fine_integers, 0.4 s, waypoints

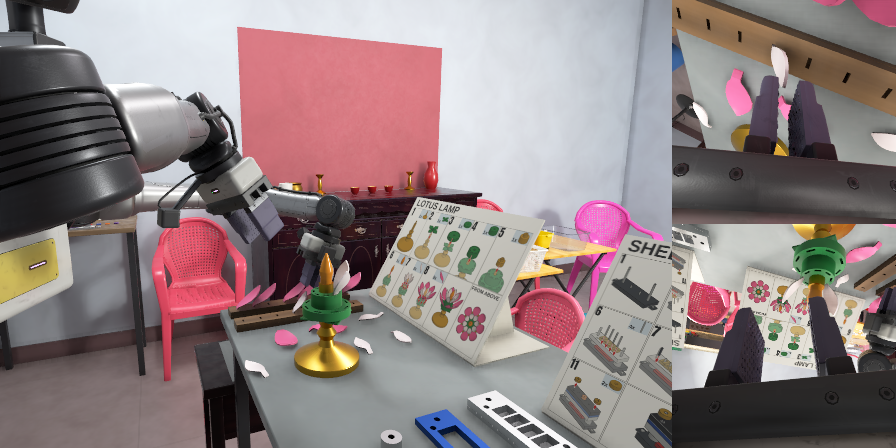R 456 32 1059, 47 23 -85, -73 64 -23, 38. L 501 370 871, -35 -16 -92, 84 37 -39, 12. Base. Camera 580 -598 1178, -2 98 -17, 100 2 0
45610,3167,105916,-11395,23295,-25,3795,50134,36972,87059,-15741,-24220,4875,1244,0,0,0

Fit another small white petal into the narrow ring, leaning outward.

45589,3155,105900,-11397,23296,-25,3795,49091,36520,84222,-15725,-24229,4861,1244,-4,12,1
